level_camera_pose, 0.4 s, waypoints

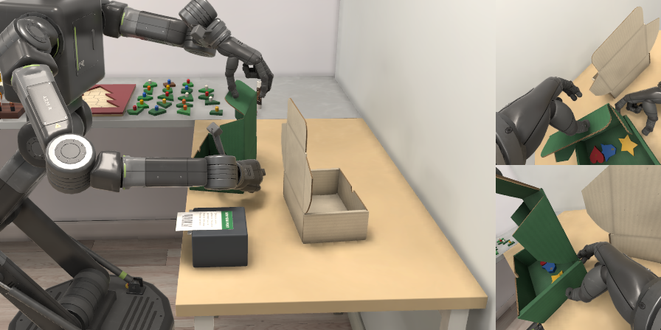R -28 606 1312, -33 57 75, 92 0 40, 65, tips 15 7 124, 23 87 126, 7 87 125, -10 41 66, -21 39 60. L 5 406 1373, 11 99 -2, -98 12 15, 52, tips 15 -13 124, 23 -80 126, 6 -80 125, -10 -40 66, -21 -39 59. Base. Camera 1455, 0 40 92, 100 -1 0
R493652578467557575592500540065t500500500i500500500m500500500r500500500l500500500 L501602593511599498402512515052t500500500i500500500m500500500r500500500l500500500 B500500500

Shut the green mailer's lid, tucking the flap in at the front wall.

R492651578i500500499l500499499 L486608596505600499401505515052
